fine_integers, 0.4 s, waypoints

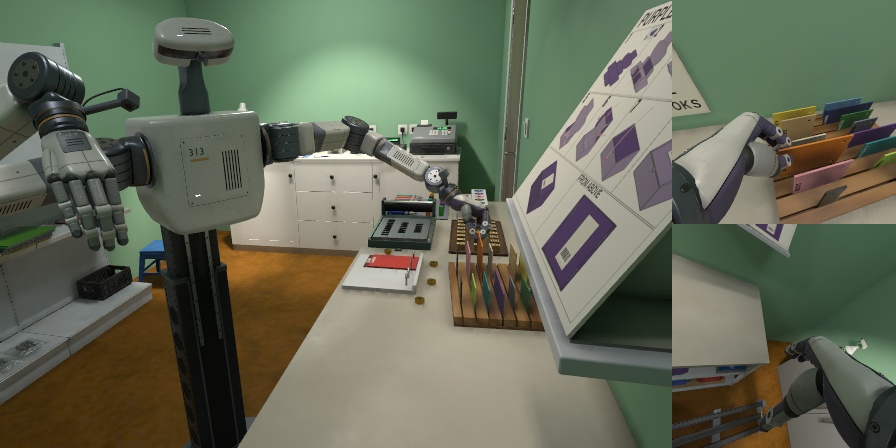R 456 -326 383, 0 0 -100, 100 0 0, 96, tips 15 -12 123, 21 106 124, 4 106 125, -13 107 122, -28 104 102. L 430 643 120, 43 -39 -81, -74 -66 -7, 0, tips 15 -42 124, 24 -54 125, 6 -54 125, -10 -40 61, -21 -39 55. Base. Camera 1125 -457 559, -74 60 -29, 64 76 -5
45646,-32564,38281,22217,22208,0,9600,1496,-1203,12307,2111,10564,12424,396,10632,12533,-1253,10667,12163,-2813,10436,10223,42981,64259,12031,25685,-11868,8622,0,1453,-4165,12448,2395,-5393,12538,600,-5449,12502,-957,-4030,6078,-2061,-3943,5477,0,0,0

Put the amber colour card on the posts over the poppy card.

45639,-32596,38275,22219,22210,13,9600,1492,-1200,12307,2112,10562,12425,393,10631,12533,-1256,10666,12164,-2814,10434,10224,41621,63556,21612,25556,-10415,8826,0,1734,-6216,11610,2158,-4340,12069,535,-4621,12074,-953,-4120,5687,-2103,-4037,5212,4,-4,0
